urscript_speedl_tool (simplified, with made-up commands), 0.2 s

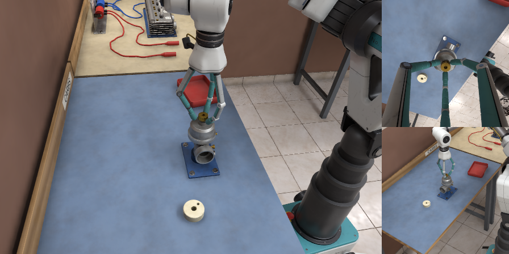R 50 482 601, 0 100 0, 99 0 12, 29, tips 0 -21 200, 18 10 200, -18 10 200. Camera 647, 3 66 75, 100 -4 0

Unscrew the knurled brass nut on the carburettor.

speedl(in_tool([0.002, -0.001, 0.000, 0.00, 0.01, 1.98]), a=5)
rq_move(212)
set_thumb([0.000, 0.000, 0.000])
set_index([0.000, 0.000, 0.000])
set_middle([0.000, 0.000, 0.000])
